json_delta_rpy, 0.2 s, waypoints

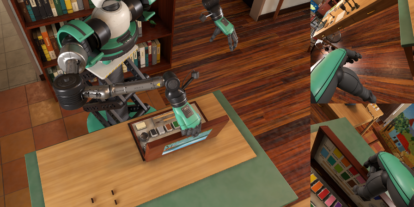R 589 -219 197, -6 3 -100, 97 -25 -7, 27, tips 15 18 124, 15 77 126, 6 44 74, -10 40 66, -21 39 60. L 449 342 147, 1 0 -100, -100 -1 -1, 96, tips 15 12 123, 21 -106 124, 4 -106 125, -13 -107 122, -28 -104 102. Base. Camera 813 -750 1075, -35 50 -79, 81 58 0

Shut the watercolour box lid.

{"right": {"position": {"x": -42.5, "y": 27.4, "z": 9.1}, "rotation": {"roll": 0.8, "pitch": 1.5, "yaw": -0.1}, "grip": 0.27, "thumb": {"thumb_x": 0.1, "thumb_y": 0.0, "thumb_z": 0.0}, "index": {"index_x": 0.0, "index_y": -3.0, "index_z": -1.0}, "middle": {"middle_x": 0.0, "middle_y": 0.1, "middle_z": -0.8}, "ring": {"ring_x": 0.0, "ring_y": 0.4, "ring_z": -0.5}, "little": {"little_x": 0.2, "little_y": -0.1, "little_z": 0.1}}, "left": {"position": {"x": -0.2, "y": -0.1, "z": 0.0}}}
